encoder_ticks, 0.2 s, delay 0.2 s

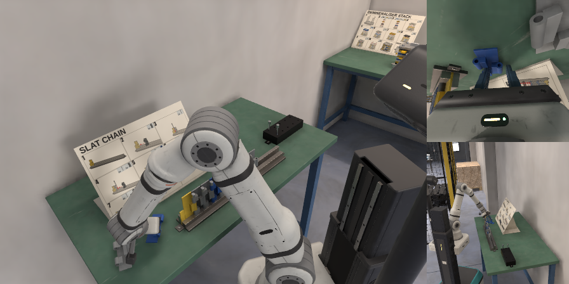R joints 22 20 126 -60 48 -50, 406 -290 20, -17 -62 -77, 97 -26 0, 36. Torso joints 382. Base. Camera 298 369 782, -15 -80 -58, -97 23 -6
2294,2274,3479,1367,2590,1484,36,382,0,0,2048

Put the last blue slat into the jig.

2294,2274,3478,1368,2590,1484,0,382,0,0,2048
